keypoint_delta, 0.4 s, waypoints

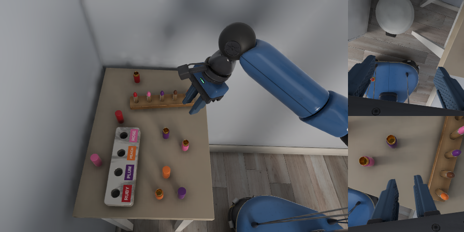R 74 519 348, -32 94 -9, -49 -8 87, 27. L 88 482 -69, -8 99 7, -8 -7 99, 94. Camera 612, 4 86 51, 100 -5 0

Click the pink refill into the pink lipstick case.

R432518554417462502450468514 L500500500
